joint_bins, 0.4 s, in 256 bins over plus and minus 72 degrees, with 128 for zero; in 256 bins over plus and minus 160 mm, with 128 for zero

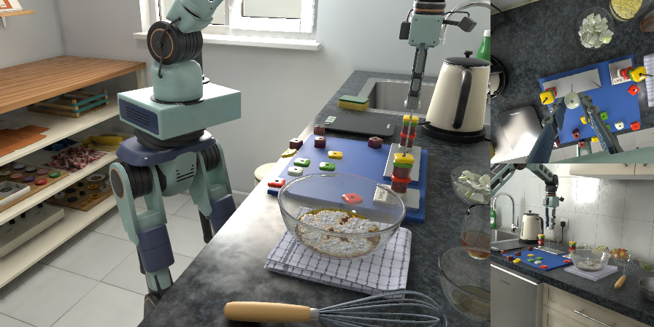R joints -17 40 25 72 -17 72 17, 531 307 181, 0 0 -100, 42 -91 0, 32. Torso joints 418. Base. Camera 966 -628 442, -67 62 -41, 68 73 0

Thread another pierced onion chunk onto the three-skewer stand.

127 129 128 127 128 128 129 55 128 128 128 128
